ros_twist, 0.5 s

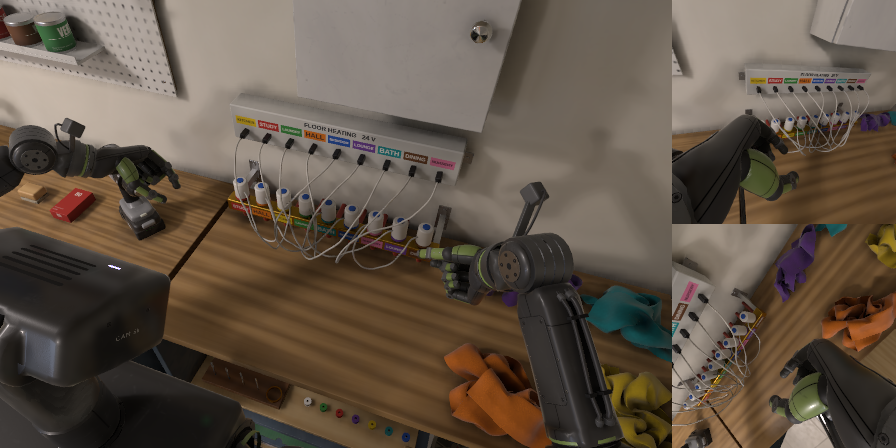R 437 -300 310, 25 87 -43, 38 -50 -78, 16, tips 15 25 125, 15 69 125, 6 43 74, -10 40 66, -22 39 59. L 442 217 299, -1 -71 -71, -100 1 1, 16, tips 15 -25 124, 15 -69 125, 6 -44 74, -10 -40 66, -22 -39 60. Base. Camera -59 -299 875, 66 22 -72, 33 -94 1

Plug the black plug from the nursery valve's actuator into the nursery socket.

finished: true
